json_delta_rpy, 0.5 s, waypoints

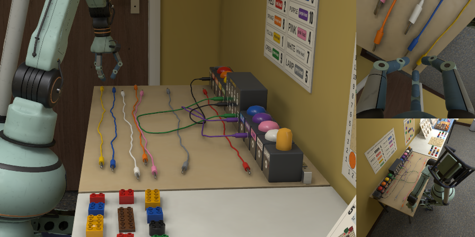R 304 331 795, 5 -3 -100, -97 24 -6, 30, tips 0 -24 146, 20 11 147, -20 11 146. Base. Camera -372 -1710 1292, 41 86 -29, 90 -43 1

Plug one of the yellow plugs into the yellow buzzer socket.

{"arm": {"position": {"x": -12.2, "y": 3.4, "z": -0.4}, "rotation": {"roll": 0.6, "pitch": 1.1, "yaw": 2.6}, "grip": 0.22, "thumb": {"thumb_x": 0.0, "thumb_y": 0.2, "thumb_z": -0.4}, "index": {"index_x": 0.3, "index_y": 0.1, "index_z": 0.1}, "middle": {"middle_x": -0.3, "middle_y": 0.1, "middle_z": 0.1}}, "base": {"forward": 0.0, "left": 0.1, "turn_left": 0.0}}
